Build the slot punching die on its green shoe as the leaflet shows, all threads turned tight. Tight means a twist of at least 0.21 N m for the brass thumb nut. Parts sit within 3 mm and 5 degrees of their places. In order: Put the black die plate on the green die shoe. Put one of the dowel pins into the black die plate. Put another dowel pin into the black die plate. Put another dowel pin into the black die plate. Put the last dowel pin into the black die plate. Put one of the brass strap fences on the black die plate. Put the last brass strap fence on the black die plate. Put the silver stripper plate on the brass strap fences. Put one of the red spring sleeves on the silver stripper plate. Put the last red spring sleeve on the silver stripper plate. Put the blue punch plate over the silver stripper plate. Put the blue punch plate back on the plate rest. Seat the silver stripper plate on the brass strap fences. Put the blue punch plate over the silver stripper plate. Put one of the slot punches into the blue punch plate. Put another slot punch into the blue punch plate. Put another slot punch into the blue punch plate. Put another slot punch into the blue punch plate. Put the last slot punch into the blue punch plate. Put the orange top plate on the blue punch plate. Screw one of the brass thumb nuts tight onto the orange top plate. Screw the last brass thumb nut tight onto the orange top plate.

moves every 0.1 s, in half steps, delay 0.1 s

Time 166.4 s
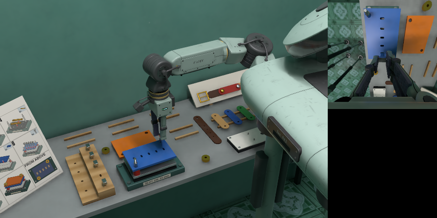C535 R490718519500600500461500592019e571666558

hold
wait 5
R500502500
hold
R500504500
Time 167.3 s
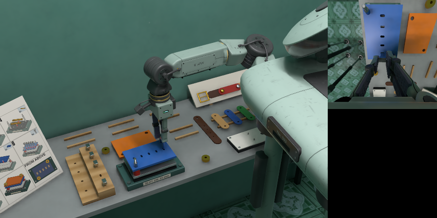C535 R490719519500600500461500592019e571667558

R500508500
R500512500
R500512500
R500512500
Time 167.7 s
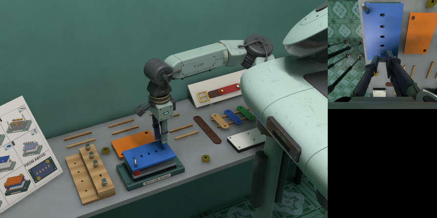C535 R490721520500600500461500592019e571668559

R500512500
R500510500
R500510500
R500512500
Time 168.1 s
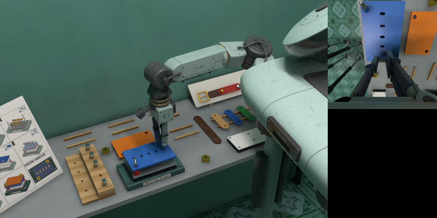C535 R490723519500600500461500592019e571669559

R500512500
R500510500
R500510500
R500512500
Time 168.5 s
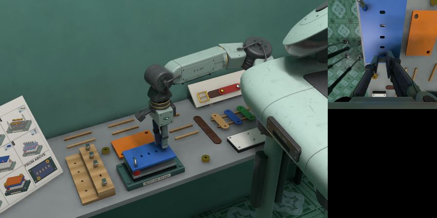C535 R490726520500600500461500592019e571670559

R500512500
R500512500
R500510500
R500510500
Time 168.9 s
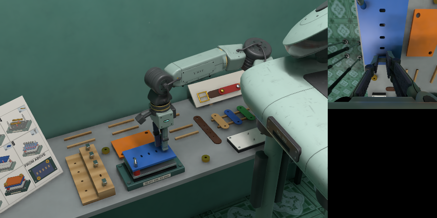C535 R490729520500600500461500592019e571671560

hold
hold
R500502500
R500502500500500500510
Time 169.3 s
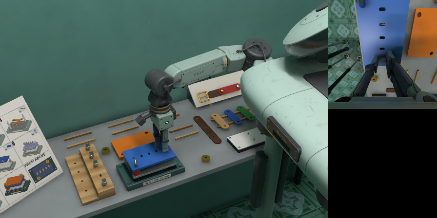C535 R490730520500600500461500592019e571671560

R500502500500500500509
hold
hold
hold
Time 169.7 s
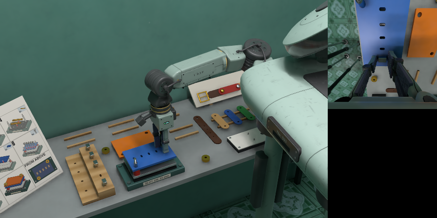C535 R490730520500600500461500592028e571671560

hold
R499476498
R492452494
R471440482
R446444471500500500503
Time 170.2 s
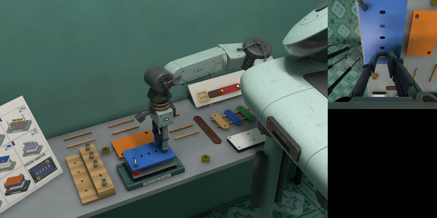C535 R490725519500600500461500592028e571669559

R420456454500500500503
R404474445
R394492438
R394508438
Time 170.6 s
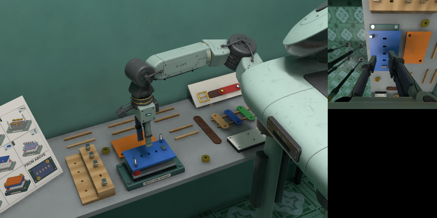C535 R471715508501600500461500592031e547663550

R397524441
R399538442
R409556447
R428566458
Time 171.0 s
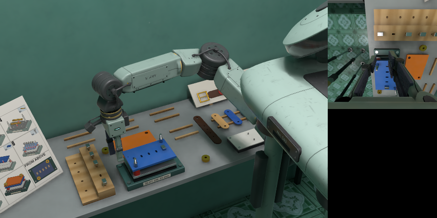C535 R449721496501600500461501592031e526667538

R454564475
R477552488
R493530498
R500510500
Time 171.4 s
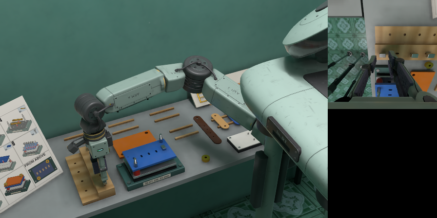C535 R441733491501600500461500592031e520673535

hold
hold
hold
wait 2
R500512500
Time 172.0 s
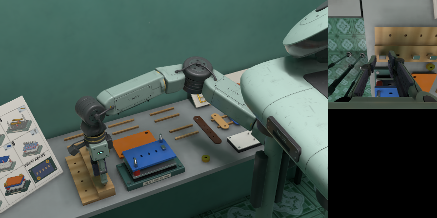C535 R441733491500600500461500592031e520673535

R500524500
R500528500
R500522500
R500512500
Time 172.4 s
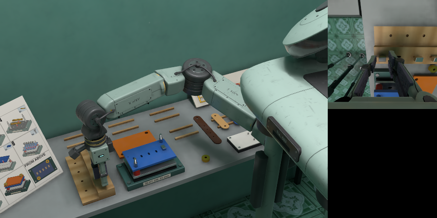C535 R441738491500600500461500592031e520675536

hold
hold
R500500500500500500478
hold
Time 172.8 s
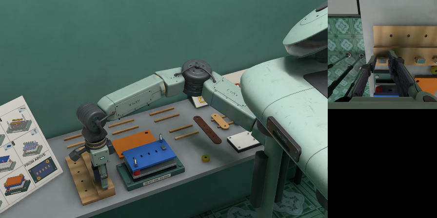C535 R441738491500600500461500592030e519675536

hold
hold
hold
hold
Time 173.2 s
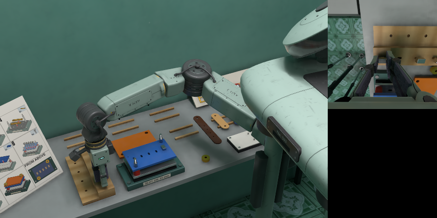C535 R441739491500600500461500592019e519675536

hold
hold
hold
hold
R500480500
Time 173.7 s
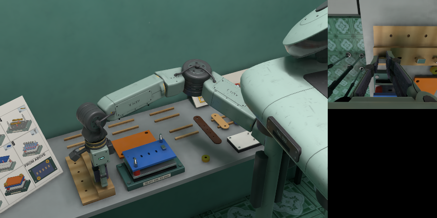C535 R441739491500600500461500592019e519675536

R500460500
R503444501
R506436504
R524432515
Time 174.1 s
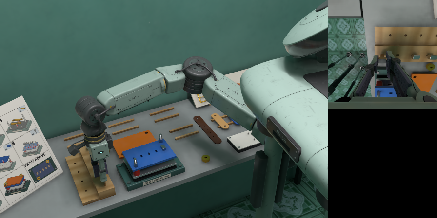C535 R441731491500600500461500592019e520672535

R544432526
R565442540e562474541
R581452549e577480551
R589466555
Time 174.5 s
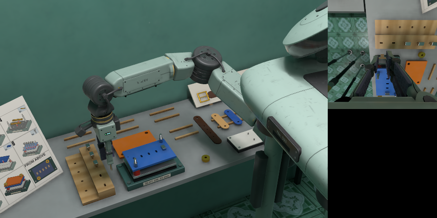C535 R452716497499600500461500592019e533664543

R594478558
R594492558
R591502554
R581516547
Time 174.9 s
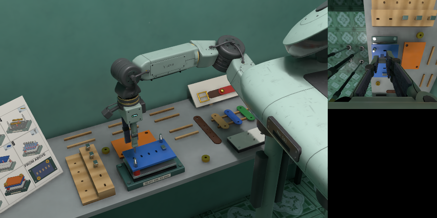C535 R472712510499600500461499592019e554662553

R562526537
R537532524
R516530512
R505520503
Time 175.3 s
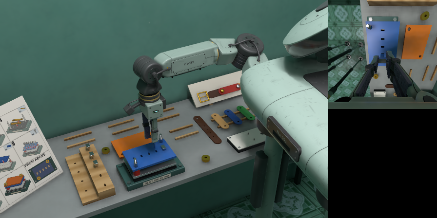C535 R483718516500600500461500592019e564666557

hold
R500500500
hold
hold
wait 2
